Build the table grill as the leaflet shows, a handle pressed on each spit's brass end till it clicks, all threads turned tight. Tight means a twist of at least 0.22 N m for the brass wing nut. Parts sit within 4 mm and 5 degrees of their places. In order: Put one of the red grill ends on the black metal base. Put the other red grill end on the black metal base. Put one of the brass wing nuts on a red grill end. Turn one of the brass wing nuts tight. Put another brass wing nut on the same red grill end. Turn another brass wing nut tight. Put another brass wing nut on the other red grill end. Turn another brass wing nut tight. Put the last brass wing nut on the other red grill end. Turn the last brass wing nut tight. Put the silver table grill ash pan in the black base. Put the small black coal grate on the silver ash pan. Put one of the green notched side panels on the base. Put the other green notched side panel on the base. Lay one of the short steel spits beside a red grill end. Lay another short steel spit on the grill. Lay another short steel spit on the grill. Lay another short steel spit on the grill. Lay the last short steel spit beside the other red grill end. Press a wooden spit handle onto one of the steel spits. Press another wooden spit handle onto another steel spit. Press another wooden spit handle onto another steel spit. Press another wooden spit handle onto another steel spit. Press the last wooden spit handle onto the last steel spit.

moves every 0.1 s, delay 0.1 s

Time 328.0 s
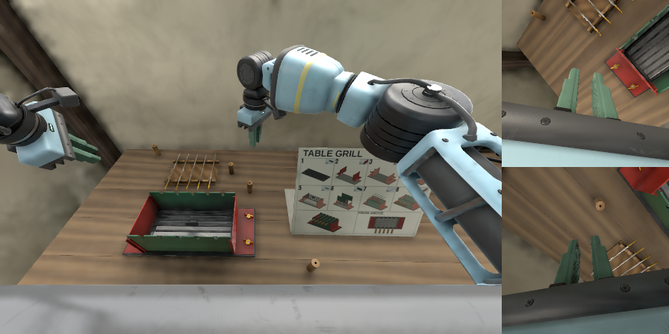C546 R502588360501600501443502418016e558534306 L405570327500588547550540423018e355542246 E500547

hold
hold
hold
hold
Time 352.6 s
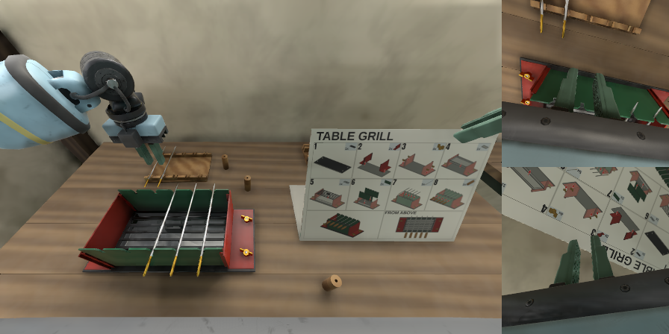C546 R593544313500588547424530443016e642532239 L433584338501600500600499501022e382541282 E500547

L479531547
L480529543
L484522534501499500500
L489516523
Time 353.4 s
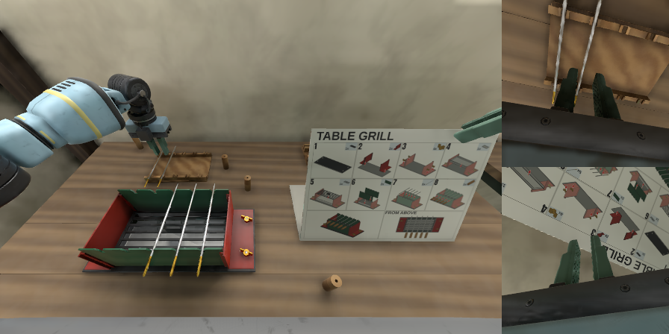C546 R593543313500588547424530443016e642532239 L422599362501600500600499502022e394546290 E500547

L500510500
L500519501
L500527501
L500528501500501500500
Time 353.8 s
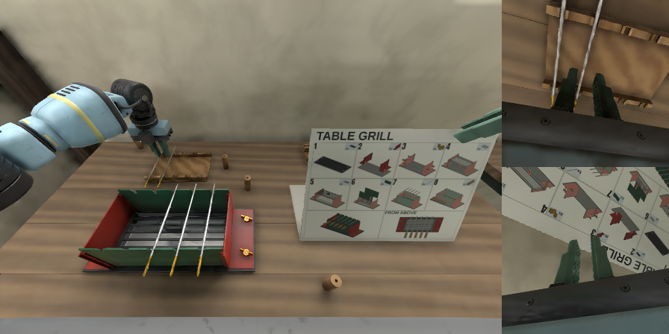C546 R593544313500588547424530443016e642532239 L422605362501600501600499502022e394549290 E500547

L500524500
L500517500
L500509500
hold
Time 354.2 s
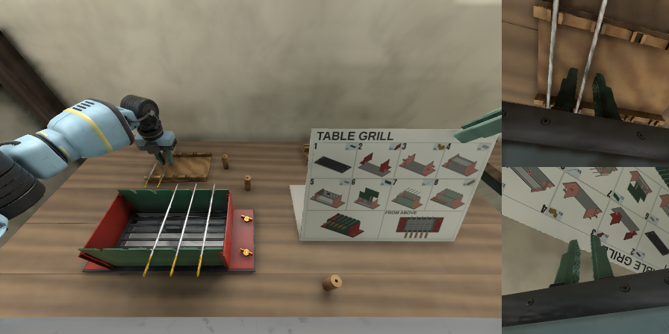C546 R593543313500588547424530443016e642532239 L422614362501600500600499502022e395553290 E500547

hold
L500500500500500500478
hold
hold
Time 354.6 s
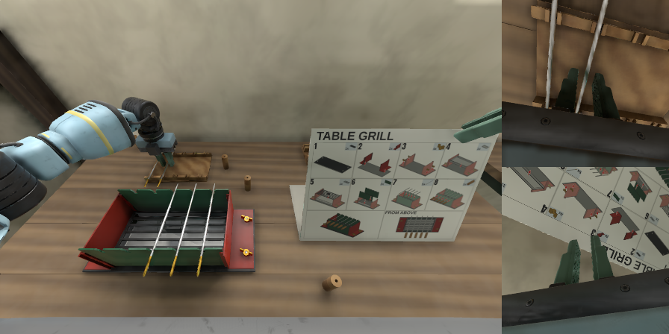C546 R593543313500588547424530443016e642532239 L422614362501600500600499502006e395553290 E500547

hold
hold
hold
L501488500
L501474498
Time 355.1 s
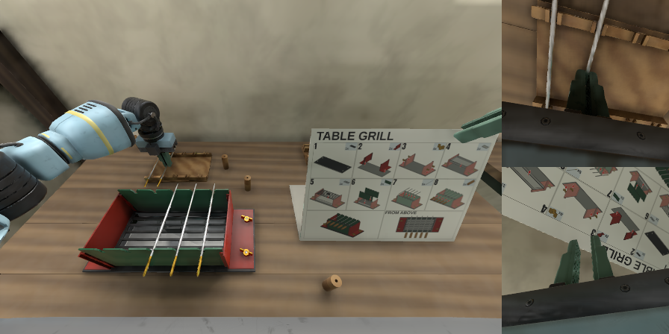C546 R593544313500588547424530443016e642532239 L423613362501600500600499502004e395552290 E500547

L503462489
L505457479
L506452473e479477488
L507451471e480476486
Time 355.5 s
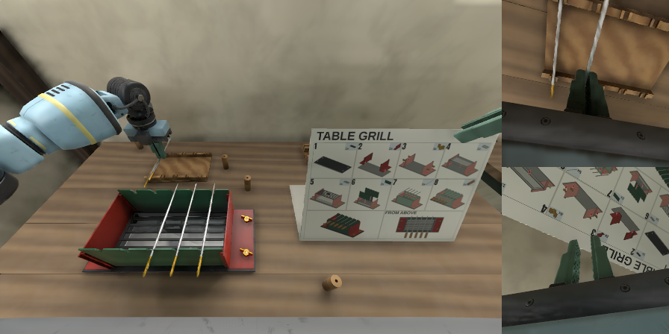C546 R593543313500588547424530443016e642532239 L424594355501600501600499501004e388544286 E500547

L508453468
L509455464
L510465457
L511475450500501500500
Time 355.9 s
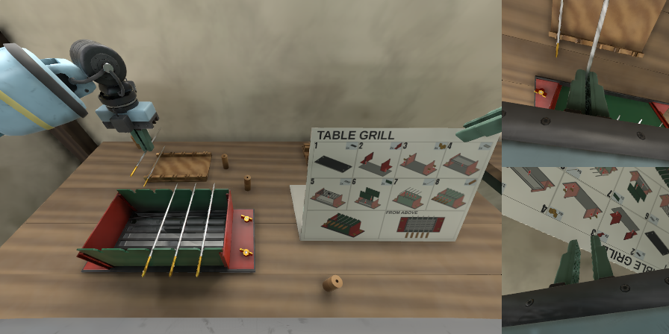C546 R593543313500588547424530443016e642532239 L428575339501600501600499501004e380536279 E500547

L512489446
L513499444
L514508444
L513514445e486501482
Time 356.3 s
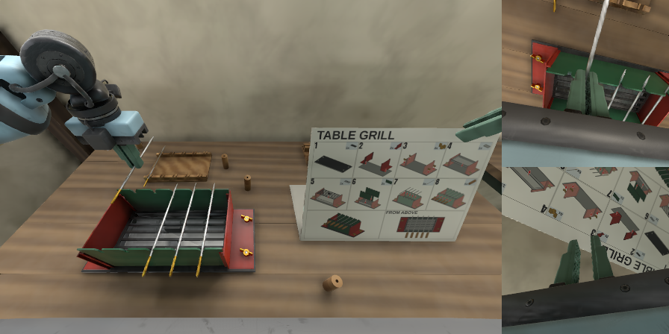C546 R593543313500588547424530443016e642532239 L433573315500600502600500500004e371537270 E500547

L512519450
L511521455
L508519465499501500500
L505513478
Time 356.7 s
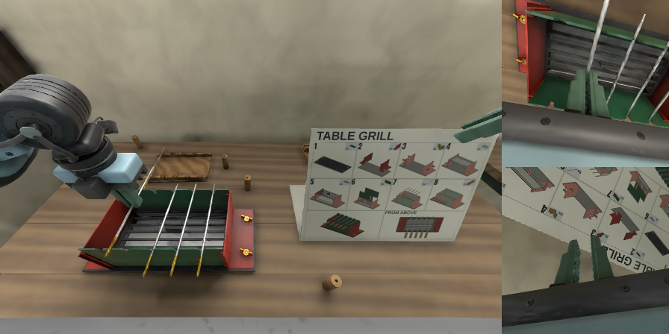C546 R593543313500588547424530443016e642532239 L437582296500600501600500500004e367539265 E500547

L503507489
hold
hold
hold
L500507501499499500500
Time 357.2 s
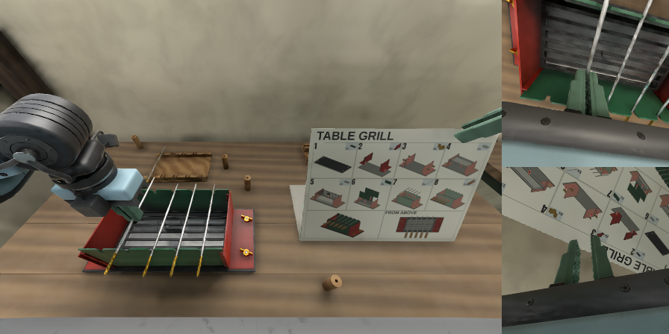C546 R593543313500588547424530443016e642532239 L438584293500600501600500500004e367540264 E500547

L500514502498499500500
L499516501
L499514501
L500509500
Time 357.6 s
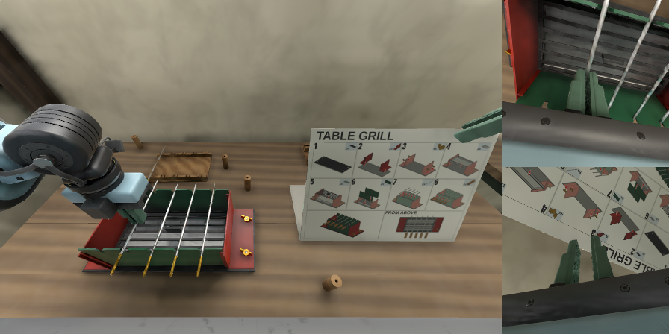C546 R593543313500588547424530443016e642532239 L438589294500600499600500500004e367543264 E500547

L500505500500500500511
L500502500
hold
hold
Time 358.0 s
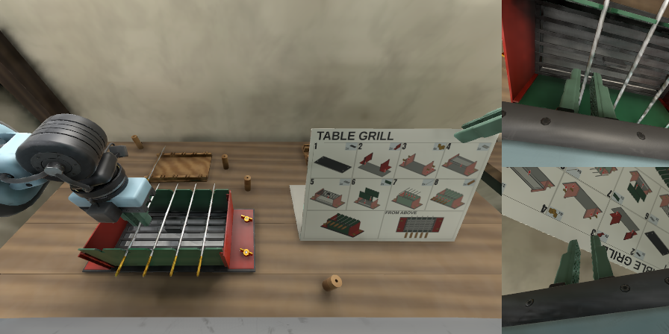C546 R593543313500588547424530443016e642532239 L438591294500600499600500500015e367543264 E500547

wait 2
L500487500
L500473502
L500465515
L497467530500500500507e510483512
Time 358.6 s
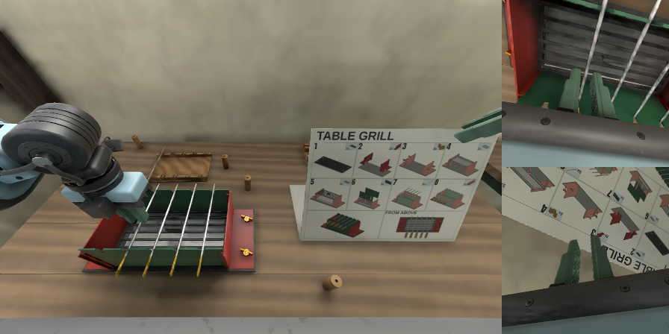C546 R593543313500588547424530443016e642532239 L438584295500600499600500500015e368540266 E500547

L489479545
L481493554500499500500
L477503557
L476510557
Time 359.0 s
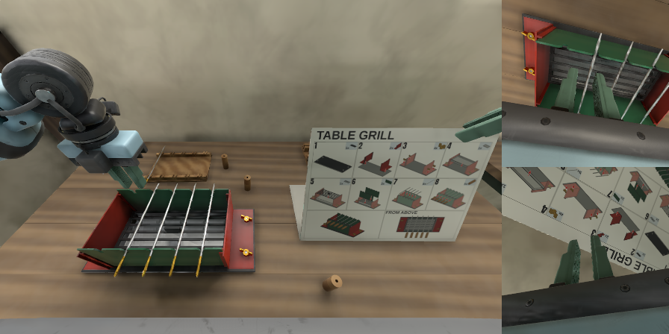C546 R593543313500588547424530443016e642532239 L433576315501600499600499501022e372537271 E500547

L476517554
L476523552
L475529551502499500500
L475532550e516508515
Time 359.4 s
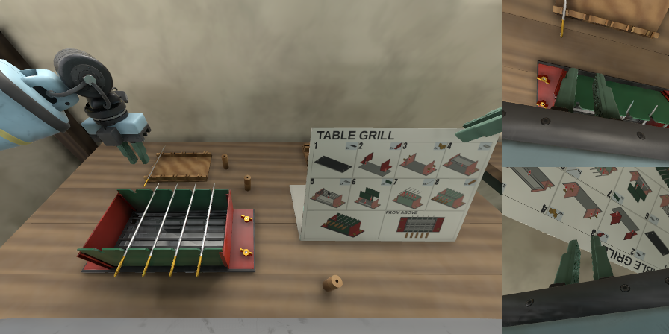C546 R593543313500588547424530443016e642532239 L423583338501600499600499501022e378541278 E500547

L477531547
L479528543
L484524533
L489516522
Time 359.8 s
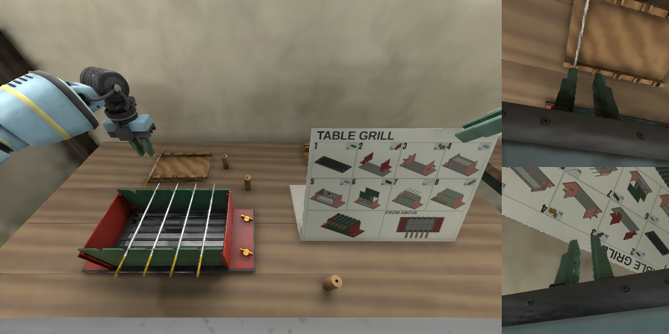C546 R593543313500588547424530443016e642532239 L413596358501600499600499502022e387544286 E500547

L494509511
hold
hold
hold
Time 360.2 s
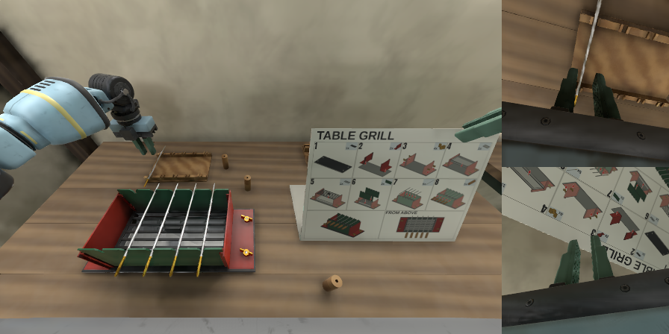C546 R593543313500588547424530443016e642532239 L411599362501600500600499502022e390545287 E500547

L500510501
L500520501
L500527501
L500528501
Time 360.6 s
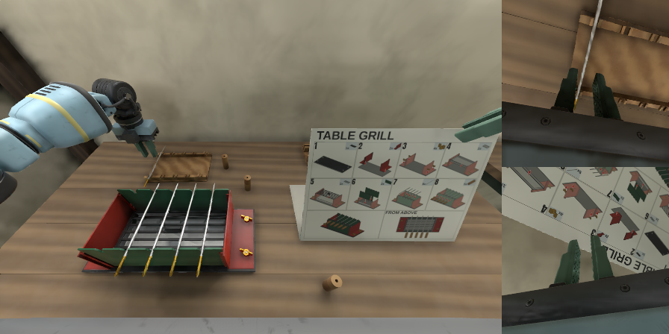C546 R593543313500588547424530443016e642532239 L411604362501600500600499502022e390549287 E500547

L500524501
L500518500
L500509500
L500503500
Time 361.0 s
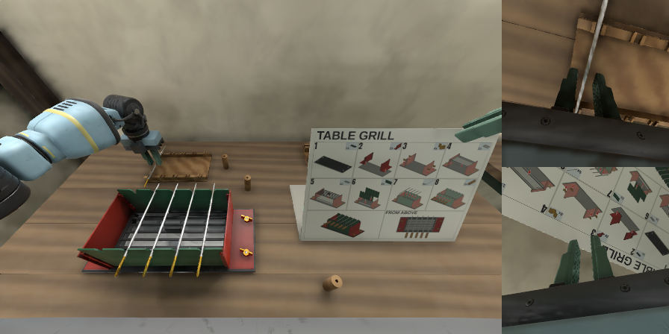C546 R593543313500588547424530443016e642532239 L411614362501600500600499502022e391552287 E500547

hold
L501500500500500500478
hold
L500500500
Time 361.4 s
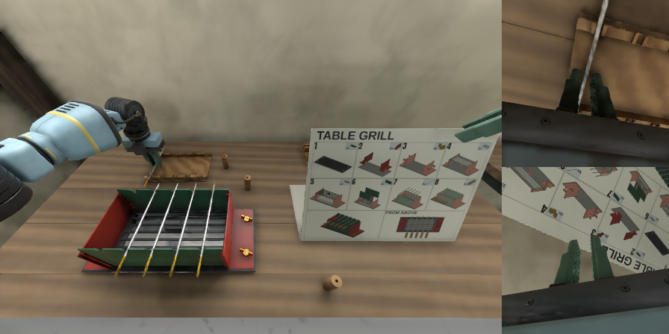C546 R593543313500588547424530443016e642532239 L412614362501600500600499502004e391552288 E500547

hold
hold
hold
L500485499
L501470496
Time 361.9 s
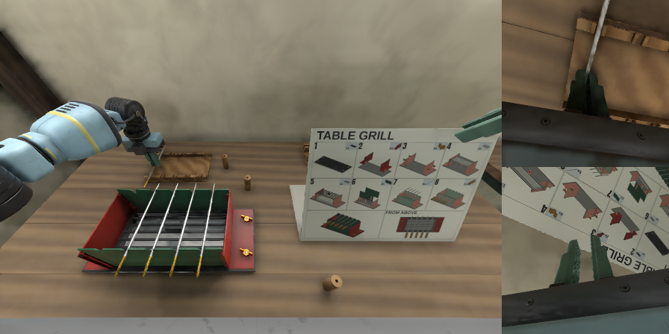C546 R593543313500588547424530443016e642532239 L411612362501600500600499502004e391551287 E500547

L503457486
L506450475
L507446469
L507446465
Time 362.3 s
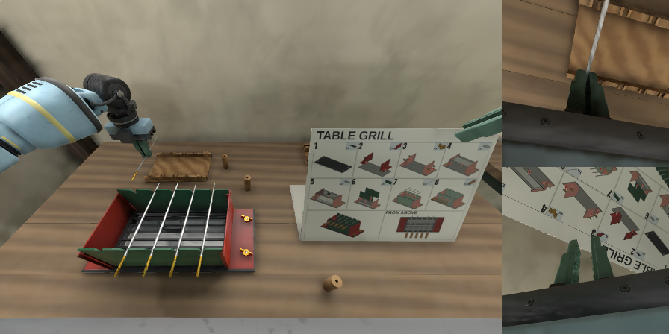C546 R593543313500588547424530443016e642532239 L413594355501600501600499502004e385545284 E500547

L509451460
L510458453499501500500e478482477
L512472446
L513487440
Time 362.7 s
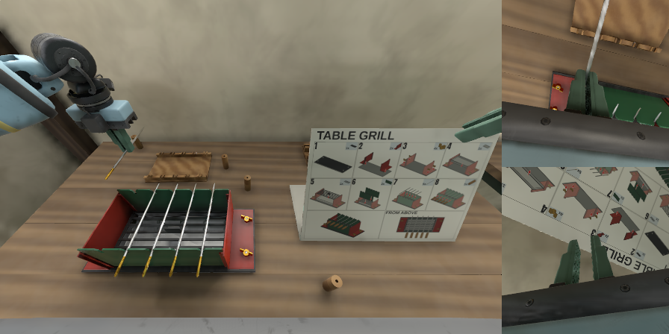C546 R593543313500588547424530443016e642532239 L417573333500600501600500501004e372536272 E500547

L513501437
L513511437
L513519441
L512523447
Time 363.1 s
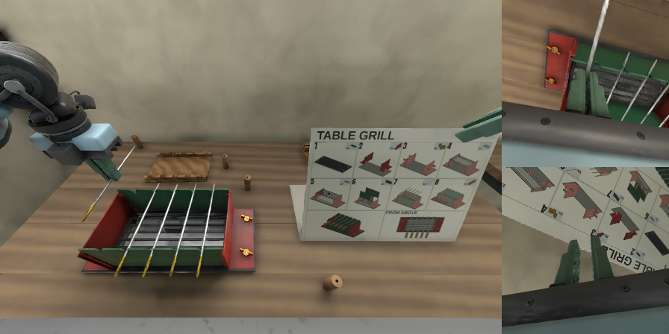C546 R593543313500588547424530443016e642532239 L423577307500600501600500501004e363538259 E500547

L510521459e490504481
L507516472499501500500
L503509486
L501504495
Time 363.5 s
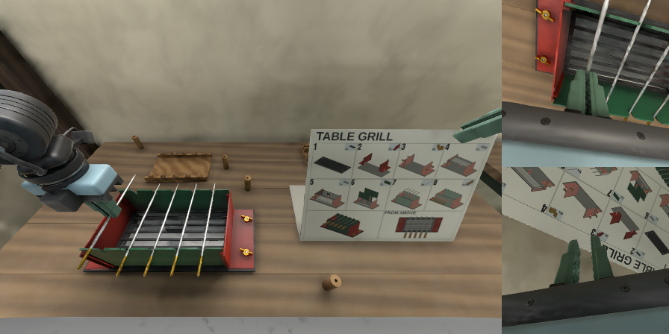C546 R593544313500588547424530443016e642532239 L426584294500600500600500500004e360541254 E500547

hold
hold
L500507501
L499514501499500500500
L499516501
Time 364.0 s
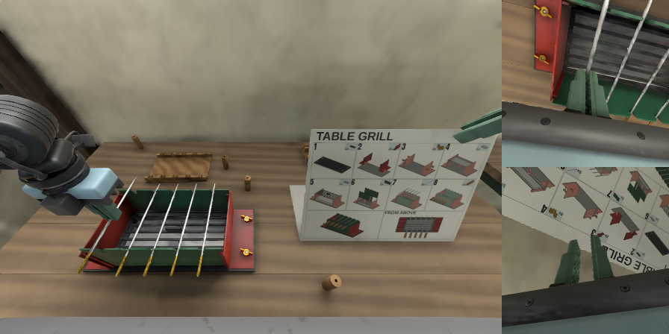C546 R593544313500588547424530443016e642532239 L426586294500600499600500500004e360542254 E500547

L499513500
L500509500
L500505500500500500511
L500502500
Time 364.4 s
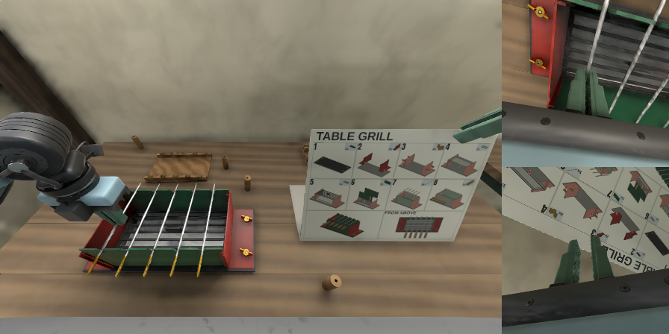C546 R593544313500588547424530443016e642532239 L425591294500600499600500500004e360543253 E500547

hold
hold
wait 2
L500491500
L500481500
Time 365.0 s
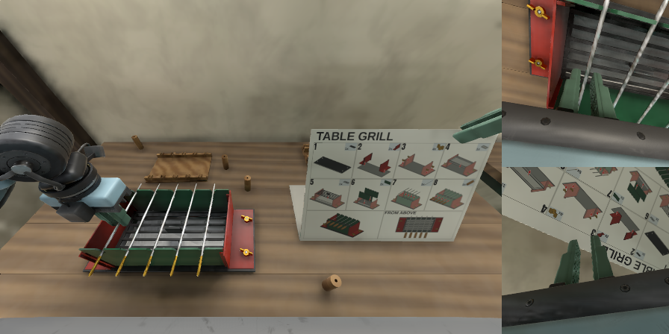C546 R593544313500588547424530443016e642532239 L425591294500600499600500500015e360543253 E500547

L500474501
L500471501
L500475500
L500482500
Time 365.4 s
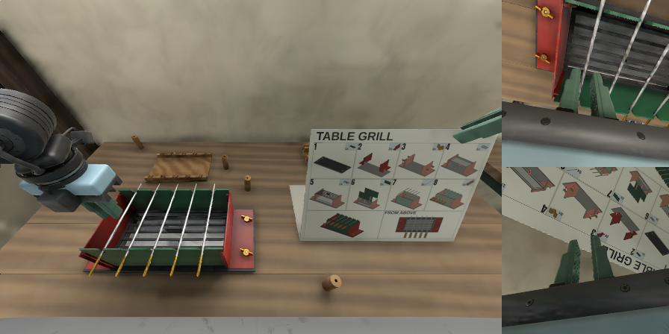C546 R593544313500588547424530443016e642532239 L425580295500600499600500500015e361540254 E500547

L500491500
hold
hold
hold
B499500492
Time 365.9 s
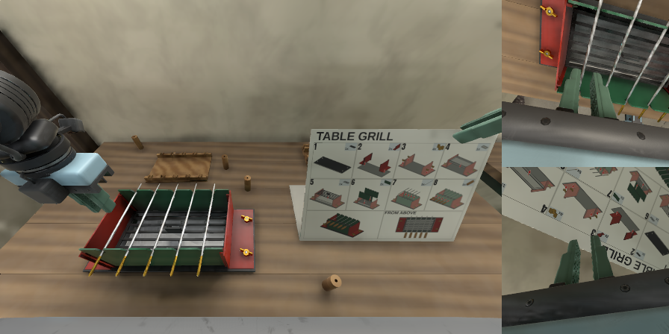C546 R593544313500588547424530443016e642532239 L425576295500600499600500500015e361539255 E500547

B499501479
B498502464
B497503451
B496503440
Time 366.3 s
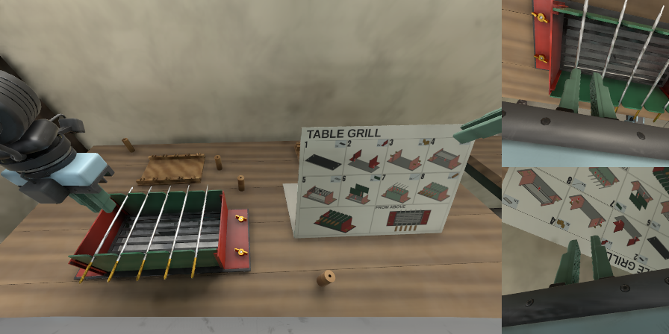C546 R593544313500588547424530443016e642532236 L425577294500600499600500500015e362539258 E500547

B496504433
B496504429
B496504428
B497504430
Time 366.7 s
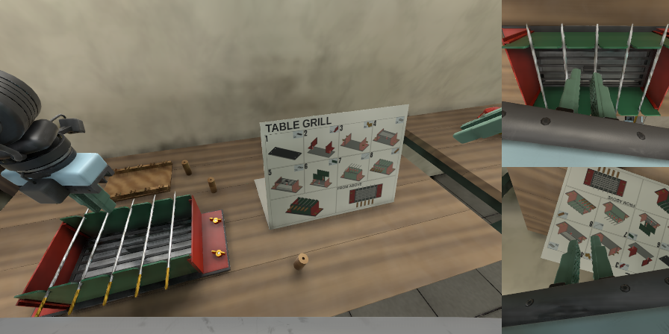C546 R593544313500588547424530443016e643532235 L425577295500600499600500500015e362539258 E500547

B497504435
B497503445
B497502456
B498501469
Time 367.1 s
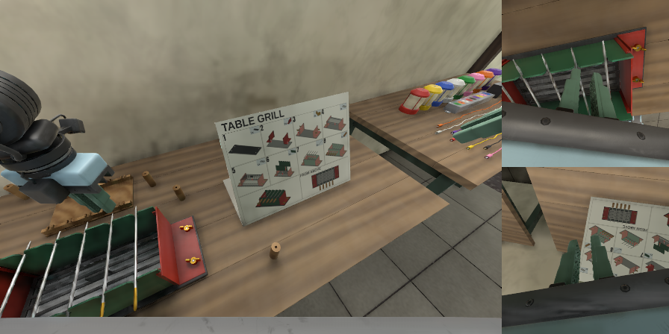C546 R593544313500588547424530443016e642532237 L425577294500600499600500500015e362539257 E500547

B499501484
hold
hold
hold
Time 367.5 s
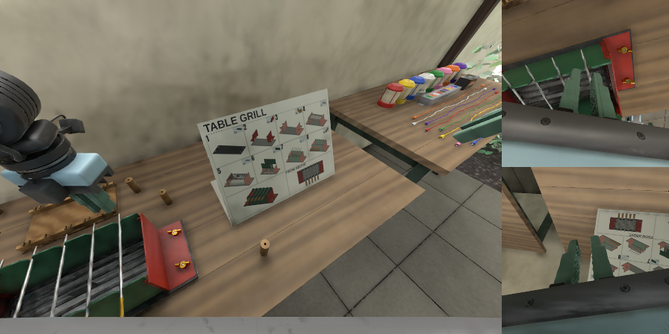C546 R593544313500588547424530443016e642532239 L425577294500600499600500500015e361539255 E500547

hold
L501500502501501500531
L506504511505505500500
L513507523509511499500
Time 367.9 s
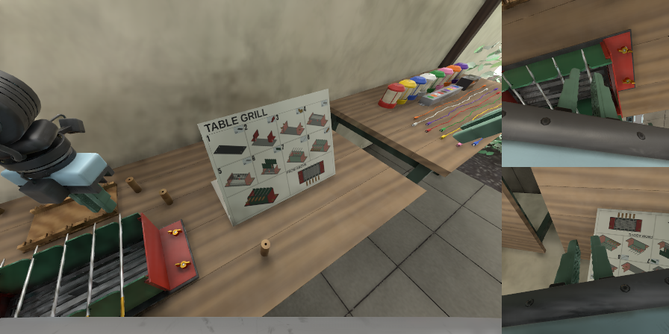C546 R593544313500588547424530443016e642532239 L426577295500600500600500499032e362539256 E500547

L521511536514517498500
L526513546518521497500
L530515551520524495500
L532515552521525493500e508512512
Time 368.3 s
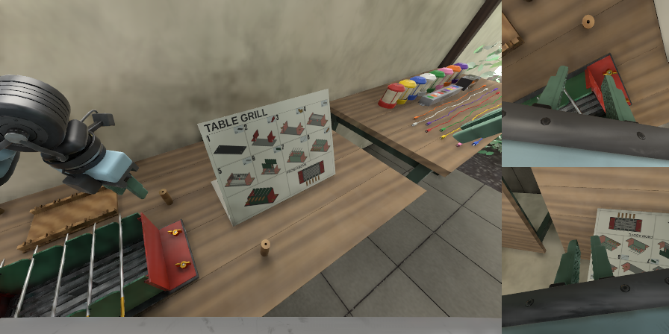C546 R593544313500588547424530443016e642532239 L435582312507597521596499472046e366543263 E500547

L533514552521525491500e508513510
L534513551519525489500e506517508
L535514550518526486500e509521509
L535514548517525485500e510522510
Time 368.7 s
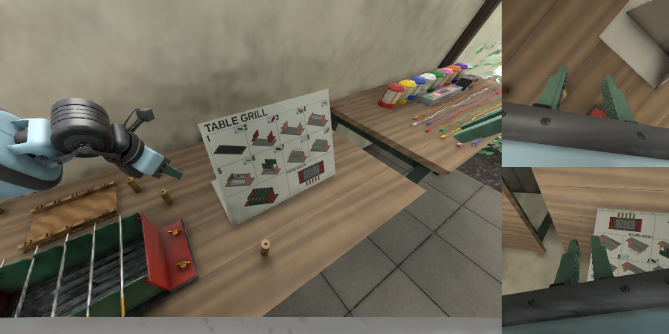C546 R593544313500588547424530443016e642532239 L450588334533585541579499438046e370550268 E500547

L532512544515523485500
L530511541513522485500
L529509538511521485500
L527509536509520485500e532537519
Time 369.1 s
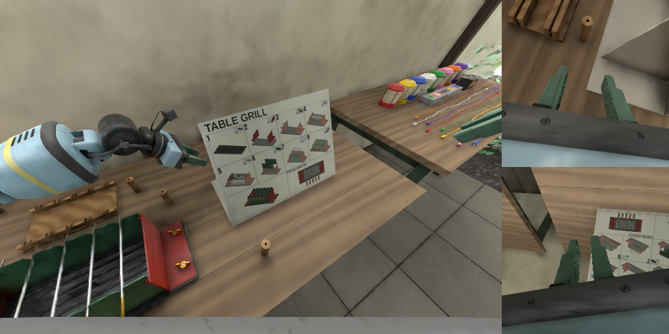C546 R593544313500588547424530443016e642532239 L464593352564566540553500415046e378560275 E500547

L524508531507517486500e537542517
L519508523505513488500
L513504516503509491500
hold
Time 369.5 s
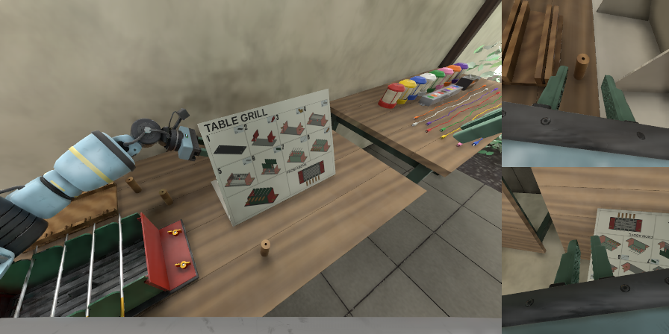C546 R593544313500588547424530443016e642532239 L474596364583549528532500405046e392573281 E500547

L501500502501501499500
hold
hold
hold
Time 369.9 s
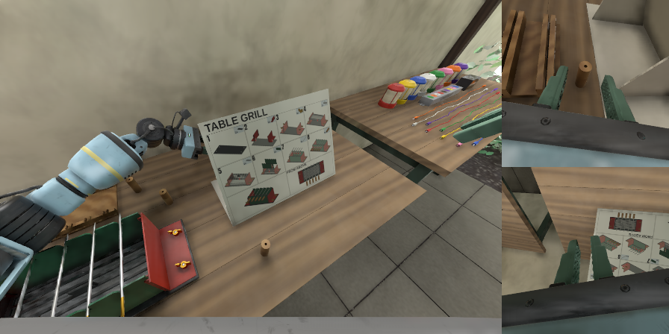C546 R593544313500588547424530443016e642532239 L474596366584547527530500405046e393574282 E500547

Le495489502
Le492480503
Le493479504
Le495481504
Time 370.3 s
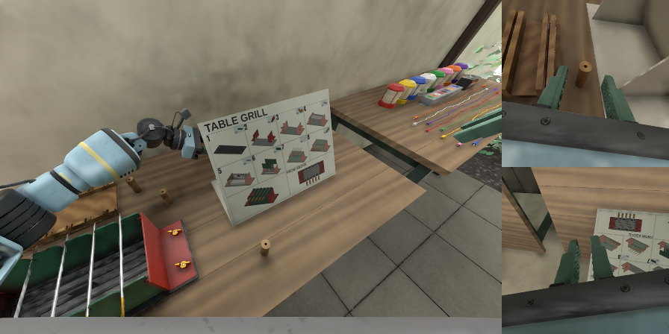C546 R593544313500588547424530443016e642532239 L474596366584547527530500405046e390567283 E500547

Le496481504
Le497481504
Le498481503
Le499482503
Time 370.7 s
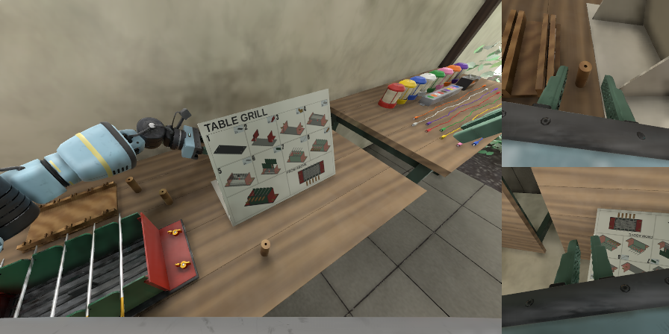C546 R593544313500588547424530443016e642532239 L475596365584547527530500405046e389560285 E500547

L500499500e500482504
Le500483504
Le501483504
hold
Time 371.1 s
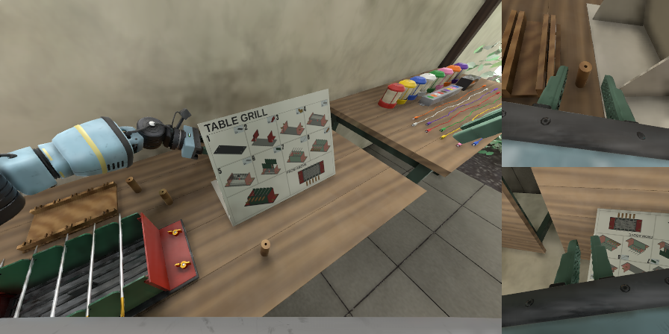C546 R593544313500588547424530443016e642532239 L474596365584547527530500405046e389552286 E500547

hold
hold
L508511502500500500497
L516521504e515511508
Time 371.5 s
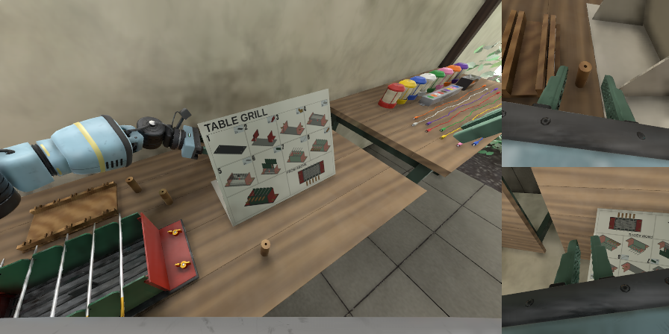C546 R593544313500588547424530443016e642532240 L476597366584547527530500405043e390552287 E500547

L521525505e520514510
L522521506500500499500e521514510
L521517506
L518512506
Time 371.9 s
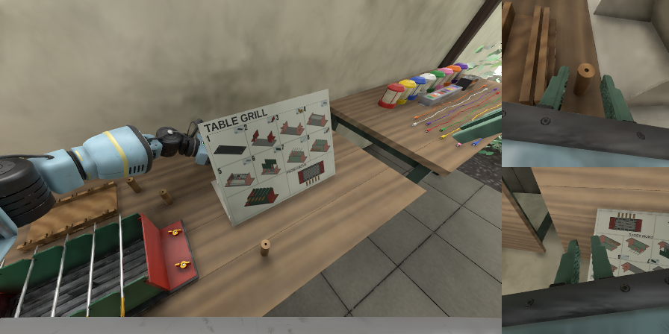C546 R593544313500588547424530443016e642532239 L485607368584547526530500405043e399558291 E500547

L511506504
hold
hold
L500500499500500500460
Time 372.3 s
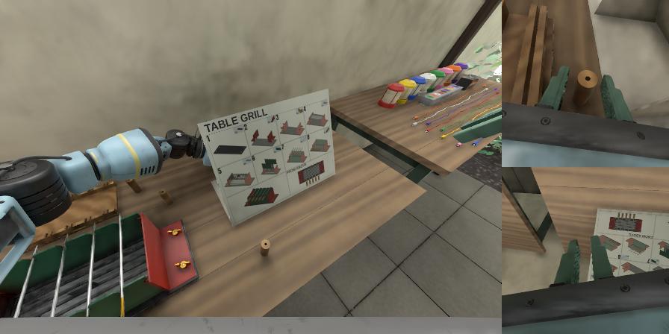C546 R593544313500588547424530443016e642532239 L488609369584547527530500405043e402559292 E500547

L500500500500500500460
L500500500500500500461
hold
hold
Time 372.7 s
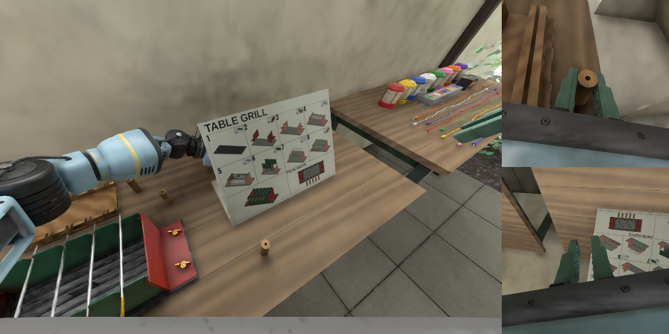C546 R593544313500588547424530443016e642532239 L488609369584547527530500405021e402559292 E500547

hold
L500487500
L500473500
L500461501
L500457500
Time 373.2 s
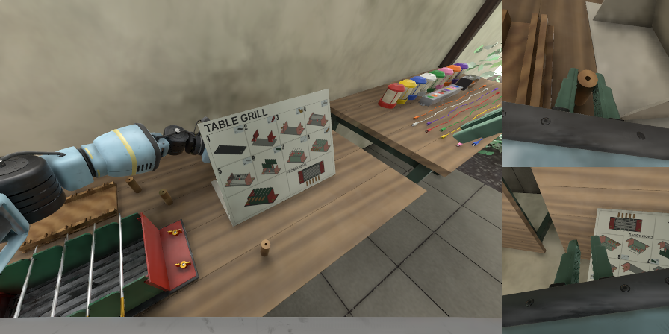C546 R593544313500588547424530443016e642532239 L488601369584547527530500405021e399553292 E500547

L500463500
L500474500
L500487500
L500495500
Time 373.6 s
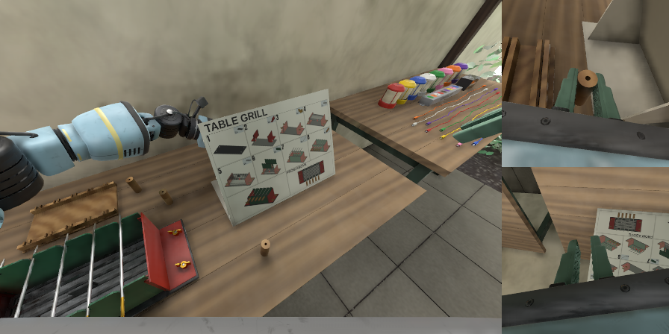C546 R593544313500588547424530443016e642532239 L488587369584547527530500405021e398546292 E500547

hold
hold
B500501501
B498504501
B496509502
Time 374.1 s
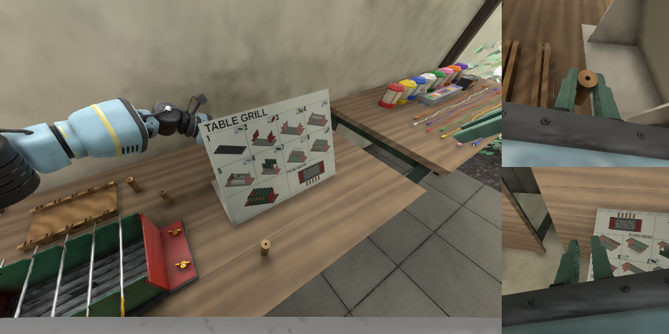C546 R593544313500588547424530443016e641532239 L488587369584547526530500405021e397546292 E500547

B494514504
B493518506
B491522507
B489525507
